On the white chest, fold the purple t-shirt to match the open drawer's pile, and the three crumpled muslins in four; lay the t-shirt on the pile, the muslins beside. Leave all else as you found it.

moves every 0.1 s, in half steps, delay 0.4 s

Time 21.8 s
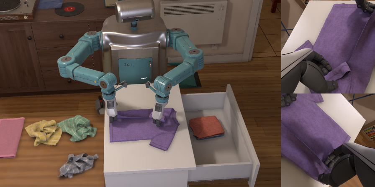C541 R463842609498587550504550413028t515525624i521569625m504568625e404796650 L521842602516587547529450582032t515477624i521429625m504430625e567791654

R501496474 L494496475
R501494474e522488495 L492494474
L494496484
R500498496
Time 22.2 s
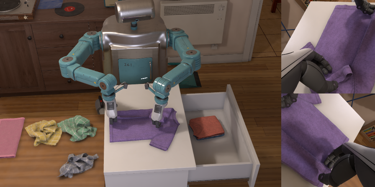C541 R463842606498587550504550413027t515526624i521567626m504567625e407795649 L519841599517587547529450582030t515476624i521431625m504431625e562791653

hold
hold
hold
R501494492494502499500 L501494492495502502500
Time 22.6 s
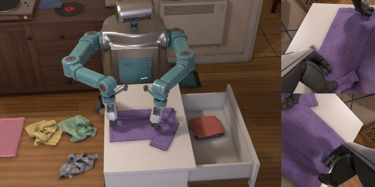C541 R463841601498586550504550414026t515526624i521567626m504567625e410794648 L518840594516587547529450582030t515476624i521431625m504431625e555791652

R501490483487500499500 L505488485489502504500
R502484475480500500500 L510482474482504507500
R503480469474500499500 L513478466474504508500
R504478467470500498500 L512476464471504511500
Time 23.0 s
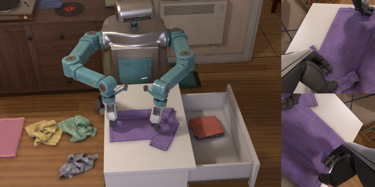C541 R463841601498587550504550413026t515526624i521567626m504567625e410794648 L518840594517587547529450582030t515476624i521431625m504431625e555791652

R502478466470500498500 L512476464473504512500
R502478466470500500500 L512476464473506512500e535492509
R502478466470500500500 L511478465474506510500
R503482473477500498500 L510480472476504509500
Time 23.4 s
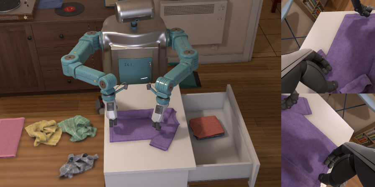C541 R463838595498594535504535407026t515526624i521567626m504567625e409792649 L520837588513594533534465587030t515476624i521431625m504431625e560790653

R502488481483500499500 L507486479483502508500
R502494490 L503494488
L502500496497500501500
L500500500
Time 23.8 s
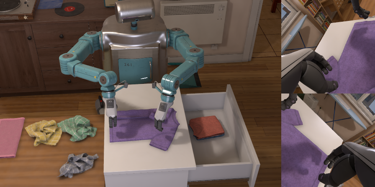C541 R464833587499599515504515401026t515526624i521567626m504567625e407791650 L522832579506599514539485591030t515476624i521431625m504431625e567789654

hold
hold
R499502488498500499500t500503500i500498500m500499500 L499502487498500499500
R500504476496500500500t500510498i500493498m500497499 L500506471497502501500
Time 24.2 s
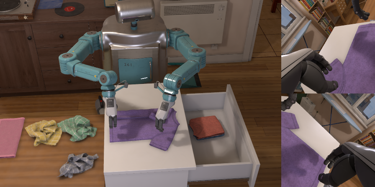C541 R464832585499600509504509401026t515526624i521567626m504567625e406791650 L522831577503600508540491591030t515476624i521431625m504431625e570789655

R501510463494500499500t500503499i500497499m500499499 L500510456497504503500
R502514457494500499500t500499500i500501500m500499500 L500514450494506504500
R501518459494500499500i500503501 L499520453492506503500
R500522465492500499500 L500526461492506503500
R500526476491500500500 L500530471493506501500
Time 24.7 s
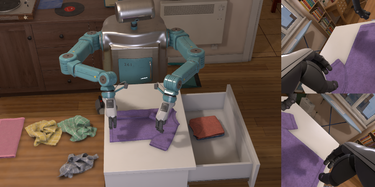C541 R464832582499600508504508400021t515529624i521565625m504566625e407791650 L522831574503600507540492591030t515476624i521431625m504431625e567790654

R500528485494500499500e501510498 L500532480495504502500
R501534492496500500500e501508498 L499536487
R500540496e498516499 L499540493
R499536497 L497538497498500499500
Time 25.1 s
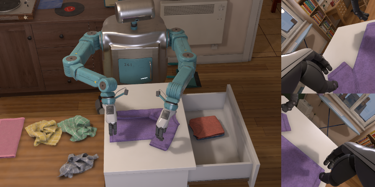C541 R464836574500600503504503400022t515529624i521566625m504565625e411794648 L522835565501600503545497589030t515476624i521431625m504431625e556794652

R498528499 L501530498
R500516500 L501518498
L500506500
hold
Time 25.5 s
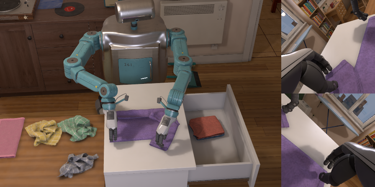C541 R465843571500600500504500400022t515528624i521566625m504565625e411797648 L522843562500600501546499589030t515476624i521431625m504431625e552799651

hold
hold
R501504503t500504500i500495500m500495500 L501506503t500496500i500504500m500505500
R500504504 L504506506
